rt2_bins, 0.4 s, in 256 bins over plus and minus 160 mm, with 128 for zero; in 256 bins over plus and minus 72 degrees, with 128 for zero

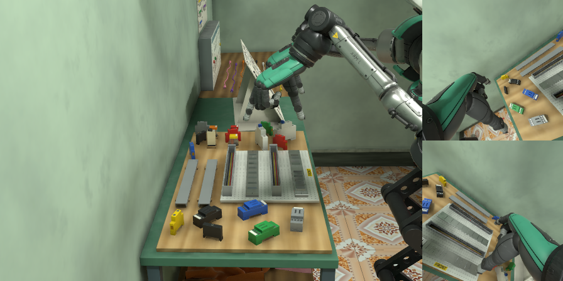R 462 -111 260, 0 0 -100, 100 0 0, 72, tips 15 -12 123, 16 105 124, 6 44 74, -10 40 66, -21 39 60. L 494 235 306, 0 0 -100, -100 0 0, 72, tips 15 12 123, 16 -106 124, 6 -44 74, -10 -40 66, -22 -39 60. Base. Camera 529 1253 664, 9 -92 -38, -100 -8 -5

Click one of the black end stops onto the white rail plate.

0 157 103 128 128 128 121 125 128 140 129 128 114 129 128 128 128 128 128 128 128 128 128 128 128 128 128 128 128 65 128 128 128 128 128 128 128 128 128 128 128 128 128 128 128 128 128 128
